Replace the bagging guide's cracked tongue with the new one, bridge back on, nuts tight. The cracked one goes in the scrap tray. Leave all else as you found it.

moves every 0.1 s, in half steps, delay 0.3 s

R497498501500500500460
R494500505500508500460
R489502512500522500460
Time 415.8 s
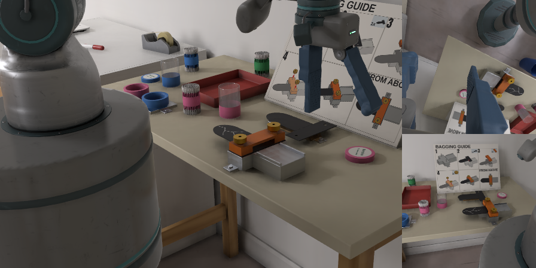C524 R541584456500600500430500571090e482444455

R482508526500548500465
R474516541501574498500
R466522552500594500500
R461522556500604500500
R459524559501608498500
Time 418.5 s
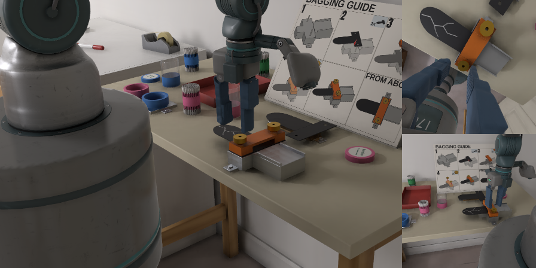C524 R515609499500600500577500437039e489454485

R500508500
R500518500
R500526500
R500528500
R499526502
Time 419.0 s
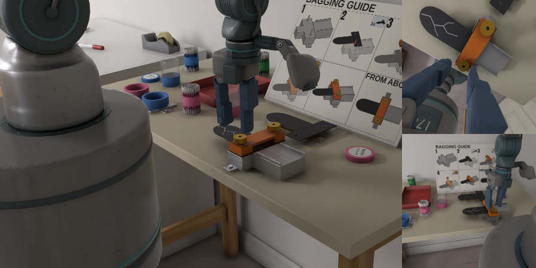C524 R515610499500600500577500437035e490454485

R496518499
R496508499
R496502499501500498481
hold
R498498499
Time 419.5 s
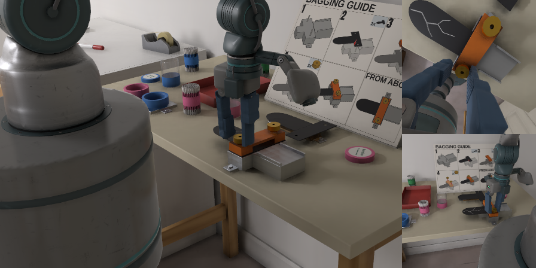C524 R515617500500600500577500437035e495460488

hold
R498498499500498500500
R499498502500488500500
R499498502500476500500
R499498504500462500500
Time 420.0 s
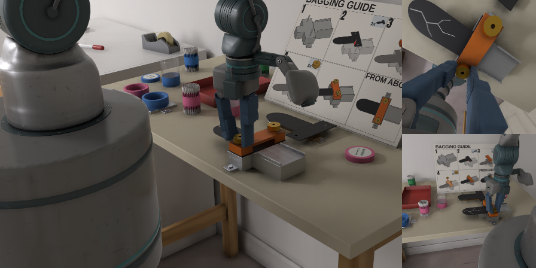C524 R515617500501600500577499437026e495460489

R501498506500446500500
R500498507499420502500
R499498512499398502500
R496498512500388500500
R494498513502386501500
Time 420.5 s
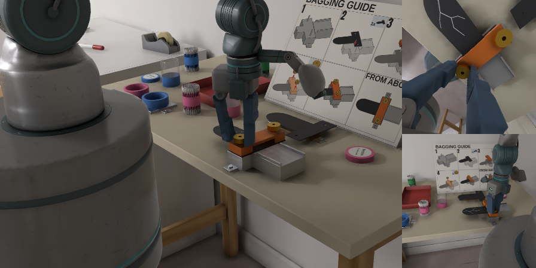C524 R516617501501600500595499468026e495460489

R492498512502386501500
R489498509502386501500
R487498508501388503500
R485498504499388502500
R483498503499386502500
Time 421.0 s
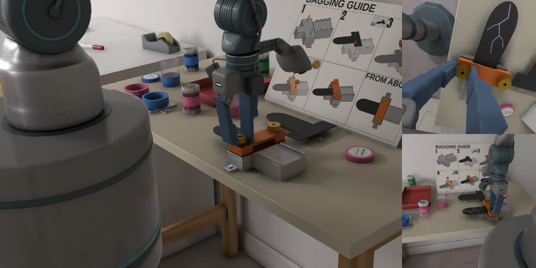C524 R515617504501600500574499567026e494460491

R484498499499386502500
R483498496499388502500
R485498494499386502500
R487498491497386501500
R488498489497386501500
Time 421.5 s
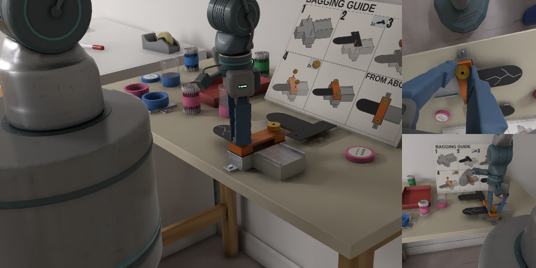C524 R512617505501600501476500597026e493460493

R490498486497386501500
R493498485497386501500
R496498485497386501500
R499498484497384501500
R502498487498384499500
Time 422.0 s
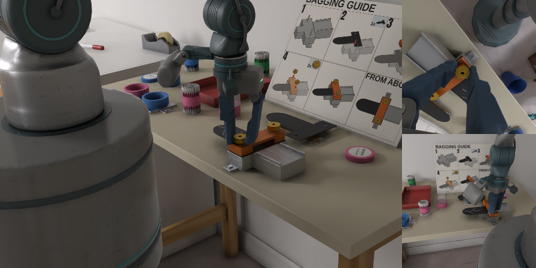C524 R509617503500600501403500526026e492459492

R505498486498386499500
R507498490498386499500
R508498491499386497500
R509498494499386497500
R509498497499390497500
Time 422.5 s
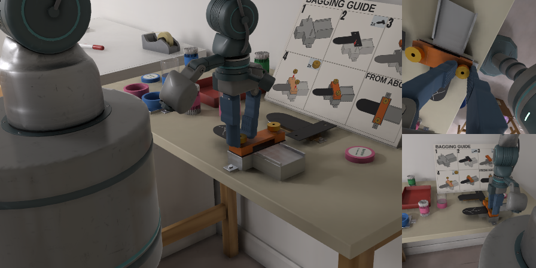C524 R510617500499600501432500427026e494459490

R508498498499410497500
R506498499499436497500
R503498499499466497500
hold
hold
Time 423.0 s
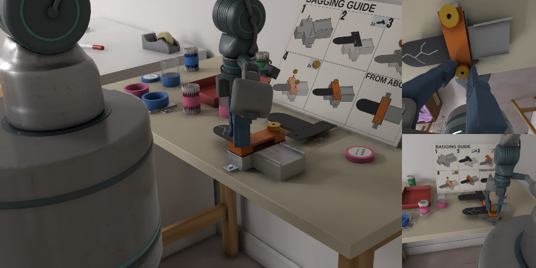C524 R513617499499600500521500402026e495460489

R498500499501500498510
R498500499500500500509
R498500499500500500500
hold
R498496499501504498500
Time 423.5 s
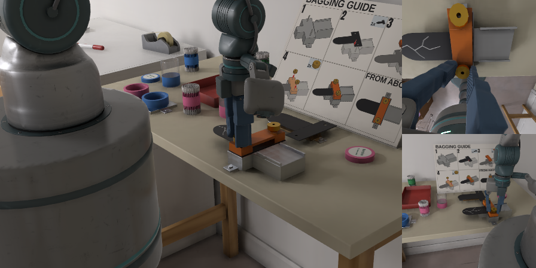C524 R513617499500600500530500405027e495460489

R495496497500526500500
R492496494500552500500
R488498496500582500500
R483498500500604500500
R482498505500614500500
